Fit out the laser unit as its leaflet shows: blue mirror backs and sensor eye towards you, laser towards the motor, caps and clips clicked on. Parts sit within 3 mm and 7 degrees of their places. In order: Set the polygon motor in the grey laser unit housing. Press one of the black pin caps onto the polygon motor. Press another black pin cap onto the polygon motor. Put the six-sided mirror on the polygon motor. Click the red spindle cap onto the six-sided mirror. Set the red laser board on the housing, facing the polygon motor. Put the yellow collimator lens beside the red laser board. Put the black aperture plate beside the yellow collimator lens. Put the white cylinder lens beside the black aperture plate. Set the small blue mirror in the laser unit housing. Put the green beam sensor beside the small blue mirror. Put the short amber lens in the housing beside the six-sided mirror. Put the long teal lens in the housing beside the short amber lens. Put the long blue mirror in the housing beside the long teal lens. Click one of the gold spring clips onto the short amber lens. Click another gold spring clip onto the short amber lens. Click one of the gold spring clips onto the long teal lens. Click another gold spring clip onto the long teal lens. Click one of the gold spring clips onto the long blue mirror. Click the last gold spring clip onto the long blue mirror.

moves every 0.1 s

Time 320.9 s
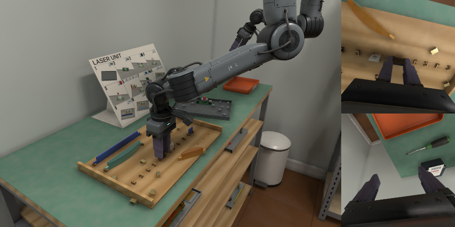C526 R594574620463588531435500424094e643529524 L493616417500600500446500416025e573527422

hold
hold
hold
L500489500
L500477502
L502473508
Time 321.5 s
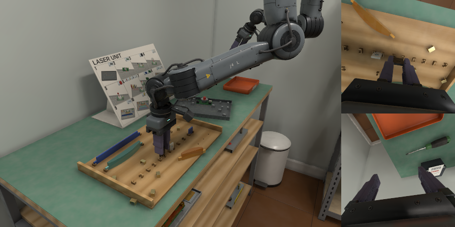C526 R594574620463588531435500424094e643529524 L493611417500600500446500416025e575528425

L504474516500499500500
L508483531500498500500
L512494546500497500500
L515499556500496500500
L516500561500496500500
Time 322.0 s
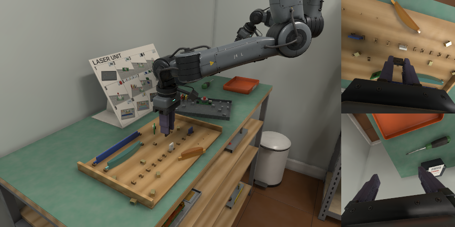C526 R595574620463588531435500424094e643529524 L498604437500600499450499414025e583527428

L516500564501496500500
L517500564501495500500
L516500564501495500500
L516500564501496500500
L516500564501496500500
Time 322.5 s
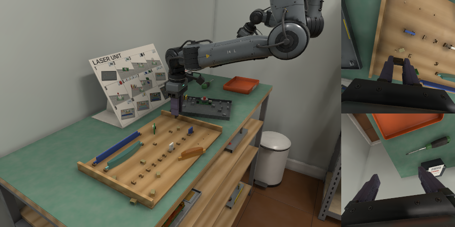C526 R594574620463588531435500424094e643529524 L506604472499600500458500409025e578527422

L517500564500496500500
L517500564500496500500
L517499564501496500500
L517499564501496499500
L517500564501495499500
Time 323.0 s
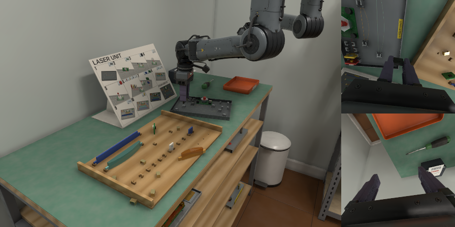C526 R594574620463588531435500424094e643529524 L516604507500600500465500406025e563530433

L516500563500495500500
L515500560500496500500
L513502551501497500500
L511507539501498500500
L506515522500498500500
